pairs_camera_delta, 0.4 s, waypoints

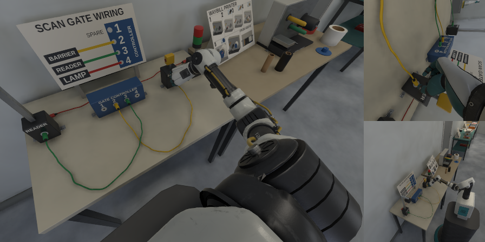R -26 -202 801, -29 -14 95, -82 54 -17, 15, tips 15 26 125, 15 69 126, 6 43 74, -10 40 66, -21 39 60. Base. Head -40 52. Camera 612, 3 -58 -81

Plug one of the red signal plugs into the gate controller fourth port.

position x=-32 y=+20 z=-40 rotation rx=-16.9 ry=+3.4 rz=+19.1 grip=+1 thumb thumb_x=+0 thumb_y=+0 thumb_z=+0 index index_x=+0 index_y=+0 index_z=+0 middle middle_x=+0 middle_y=+1 middle_z=+0 ring ring_x=+0 ring_y=+0 ring_z=+0 little little_x=+0 little_y=+0 little_z=+0 | base forward=+0 left=+0 turn_left=+0.0 | head pan=+0.1 tilt=+0.0
